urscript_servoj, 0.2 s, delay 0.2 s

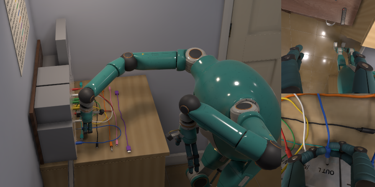R joints 106 47 -80 63 83 -88 -46, 647 -218 38, 5 -20 -98, 6 98 -19, 5, tips 0 -12 129, 12 9 130, -12 10 131. L joints 110 101 -53 123 -60 105 -35, 366 311 261, 0 0 -100, 0 -100 0, 126, tips 0 75 145, 12 -74 147, -12 -74 147. Torso joints 402. Base. Camera 847 1272 1305, -25 -77 -58, -95 31 -1
servoj([1.8561, 0.8178, -1.3921, 1.1048, 1.4497, -1.5388, -0.8098]) # right
rq_move(245) # right
set_thumb([0.000, -0.012, 0.129]) # right
set_index([0.012, 0.009, 0.130]) # right
set_middle([-0.012, 0.010, 0.131]) # right
servoj([1.9246, 1.7571, -0.9330, 2.1385, -1.0555, 1.8377, -0.6161]) # left
rq_move(0) # left
set_thumb([0.000, 0.075, 0.145]) # left
set_index([0.012, -0.074, 0.147]) # left
set_middle([-0.012, -0.074, 0.147]) # left
set_torso([0.402])
set_base([0.000, 0.000, 0.0000])

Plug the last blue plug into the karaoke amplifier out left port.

servoj([1.8589, 0.7924, -1.3943, 1.0474, 1.4377, -1.5299, -0.8405]) # right
rq_move(255) # right
set_thumb([0.000, 0.005, 0.117]) # right
set_index([0.012, -0.005, 0.122]) # right
set_middle([-0.012, -0.007, 0.121]) # right
set_base([0.000, 0.000, -0.0001])
